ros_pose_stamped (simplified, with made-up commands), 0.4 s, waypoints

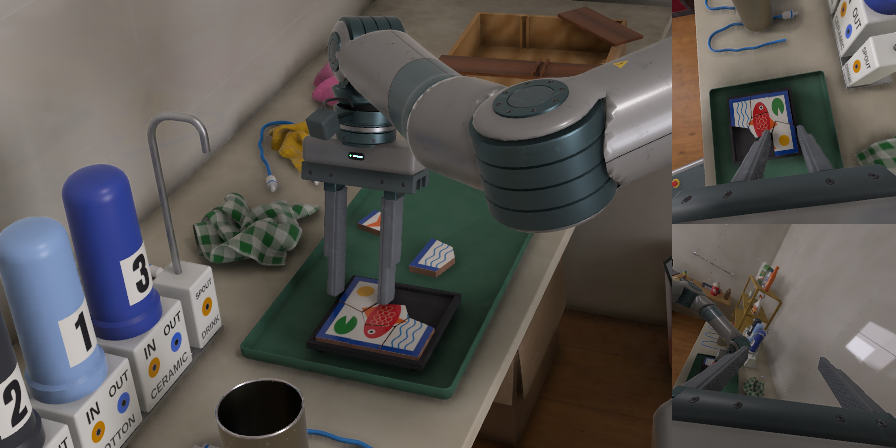R 544 -102 485, 67 72 -21, 73 -56 40, 128. L 636 246 34, 7 29 -96, 97 -25 -1, 48. Base. Camera 430 1235 739, 19 -83 -52, -98 -17 -9
right_pose: {position: {x: 0.5439, y: -0.1022, z: 0.4850}, orientation: {x: -0.631, y: -0.453, z: -0.618, w: 0.125}}
right_gripper: {position: 0.1280}
left_pose: {position: {x: 0.6358, y: 0.2456, z: 0.0341}, orientation: {x: -0.782, y: -0.605, z: -0.115, w: 0.094}}
left_gripper: {position: 0.0482}
base: {forward: 0.0000, left: 0.0000, turn_left: 0.000}

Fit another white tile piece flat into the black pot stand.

right_pose: {position: {x: 0.5439, y: -0.1021, z: 0.4851}, orientation: {x: -0.630, y: -0.453, z: -0.618, w: 0.124}}
left_pose: {position: {x: 0.6366, y: 0.2455, z: 0.0423}, orientation: {x: -0.782, y: -0.605, z: -0.115, w: 0.093}}
